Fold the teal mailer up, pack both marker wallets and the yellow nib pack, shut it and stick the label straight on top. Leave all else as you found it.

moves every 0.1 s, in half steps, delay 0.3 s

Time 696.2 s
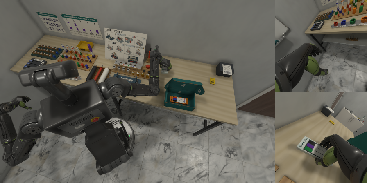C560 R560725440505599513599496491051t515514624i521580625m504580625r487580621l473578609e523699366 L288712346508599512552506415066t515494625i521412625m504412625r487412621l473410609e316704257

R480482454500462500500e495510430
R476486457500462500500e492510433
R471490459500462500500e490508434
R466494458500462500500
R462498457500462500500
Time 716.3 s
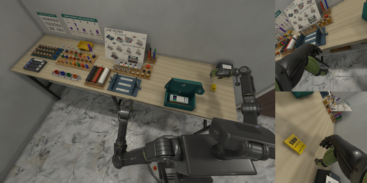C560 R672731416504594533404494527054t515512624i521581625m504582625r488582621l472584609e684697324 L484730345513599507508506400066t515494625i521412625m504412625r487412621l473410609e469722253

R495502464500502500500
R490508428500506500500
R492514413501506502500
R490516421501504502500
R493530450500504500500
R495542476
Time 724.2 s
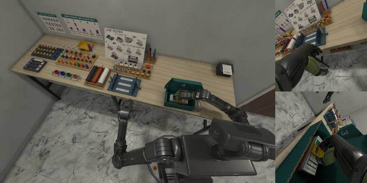C560 R583732365501594535402493521035t514520625i521570626m505568624r488563621l473565609e673714321 L484730344513599507508506400066t515494625i521412625m504412625r487412621l473410609e469722253

Rt501493500i500506500m500511500r500511500l500513500
Rt502493500i500503500m500506500r500510500
Rm500501500
Rt503495500m500499500
hold
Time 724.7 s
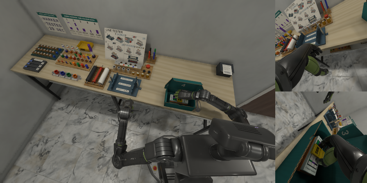C560 R583733365502594534402494521049t513516624i521579626m504579625r488574622l473579609e673714321 L484730344513599507508506400066t515494625i521412625m504412625r487412621l473410609e469722253

Rt504496500
hold
hold
Rt503498501
Rt503499501
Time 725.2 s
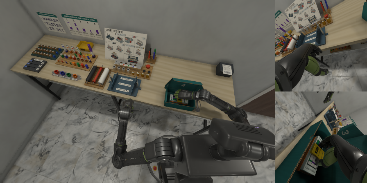C560 R583733365502594534402494521053t514512624i521580626m504580625r488579621l473582609e673714321 L484730344513599507508506400066t515494625i521412625m504412625r487412621l473410609e469722253

Rt503500501
hold
Rt504501501
R501498498 L505496503501502498500r500502500l500503500
R498468494497502505500t504502500 L523484514505510490500t500493500i499503500m500502500
R494432487497502509500t503496500i500505500m500505500r500506500l500505500 L542472527509520481500t500497500m500503500r500502500
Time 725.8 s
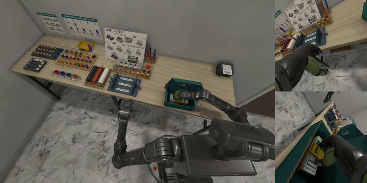C560 R584732365502594534402494521054t515511625i521580626m504580625r488579621l473582609e673714321 L484730344513599507508506400066t515494625i521412625m504412625r487412621l473410609e469722253

R488410474495504518500t499496499 L550468533511524476500t501491500i500505500
R482404462490508528500t497497500l500504500 L550466533511524474500t500501500i500501500
R485400457489508533500 L550466533511524474500
R493400458490508535500t498500500 L550466535513524473500
R508404466488508535500 L550468535513524473500i500499500
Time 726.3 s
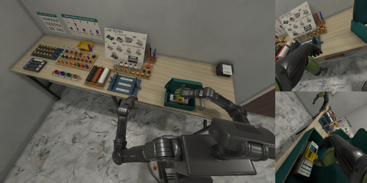C560 R581718361493595531404485524061t518509625i521584626m504584625r488585621l473586609e672711324 L494724351529595510494512401057t515488625i521416625m504415625r487414621l473413609e469722258

R524406476488508535500 L552468534513524473500
R546414488488508535500 L552468534511524476500
R566422498488508535500 L550468535511524476500
R583436512488508535500e550514453 L552468534513524473500
R591454524490508535500 L552468532511524474500
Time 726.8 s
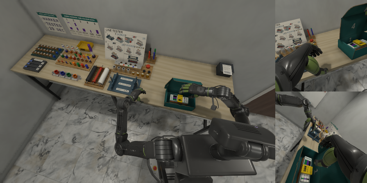C560 R581691352464591522416459535061t515509625i521584626m504585625r488585621l473587609e674708324 L508716361554584510476526407060t515491625i521415625m504415625r487414621l473413609e471724270

R588478536490508535500 L550468535511524476500
R579498540489508533500 L550470535511524476500
R569518540488510535500 L552470534513524473500
R559530536488510535500 L552468534513524473500
R555534529490508535500 L550470535511524476500
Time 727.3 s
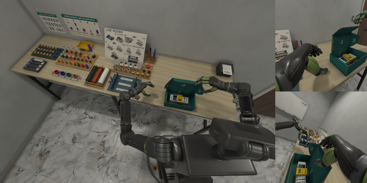C560 R603678358438576516437438547061t515509625i521584626m504585625r488585621l473587609e687712311 L523707370573568503463543418060t515491625i521415625m504415625r487414621l473413609e478727286

R558534524490508535500 L551468537511524476500
R556532518488508535500 L553470536511524474500
R548530514488508535500 L553470536511524474500
R533528513488510535500 L550470535511524474500
R517526509489508531500 L547470531509522476500
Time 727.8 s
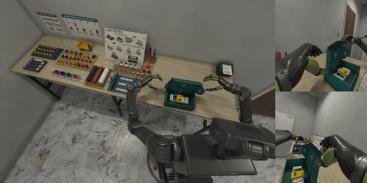C560 R619686367417553515464427559061t515509625i521584626m504585625r488585621l473587609e687726294 L538698380587548490458561433060t515491625i521415625m504415625r487414621l473413609e491727304

R506516505493504519500 L531482520506512486500
R500504500
hold
hold
hold
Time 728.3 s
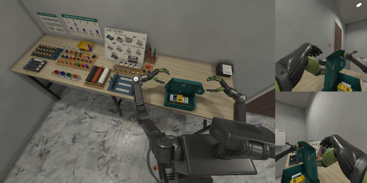C560 R625692371407532517487427567061t515509625i521584626m504585625r488585621l473587609e679736285 L549691388592532477460574445060t515491625i521415625m504415625r487414621l473413609e505721319

hold
R497498497 L499496496
L498496494
hold
hold
hold
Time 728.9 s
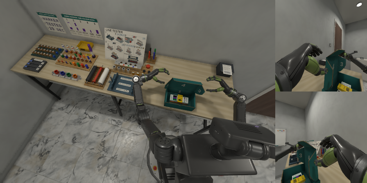C560 R625692370407532516487427567061t515509625i521584626m504585625r488585621l473587609e679736285 L549691388592533477460574445060t515491625i521415625m504415625r487414621l473413609e505721319

R479500500498500501500 L520502490
R458502500 L540506481498500501500
R453504498498500501500 L545508476
R455506495500500500500 L541508471502502499500
R457508488506498498500 L529514466510504497500
R464512484510498499500 L516520464519506494500
